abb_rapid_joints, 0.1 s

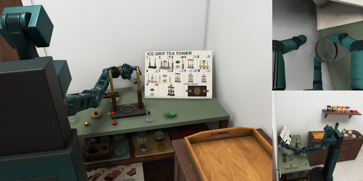R joints 19 58 44 -75 -41 -109, 739 -368 88, 40 -63 -66, -36 55 -75, 59, tips 0 -35 153, 34 19 154, -34 20 153. Torso joints 429. Base. Camera -653 -285 743, 88 -4 -47, -9 -99 -7
MoveAbsJ [18.6,57.7,43.5,-74.7,-40.5,-108.9], vmax, fine, tool0;
g_MoveTo 58.8;
Set_thumb [0.0,-35.0,152.7];
Set_index [33.8,19.5,153.6];
Set_middle [-33.8,19.5,153.3];
Set_torso [428.6];
Set_base [0.0,0.0,0.0];

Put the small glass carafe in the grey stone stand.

MoveAbsJ [18.6,57.5,44.0,-74.4,-40.6,-109.3], vmax, fine, tool0;
g_MoveTo 43.8;
Set_thumb [0.0,-35.0,152.9];
Set_index [25.8,15.5,151.6];
Set_middle [-25.8,15.5,151.3];
Set_torso [434.4];
Set_base [0.1,0.0,0.0];
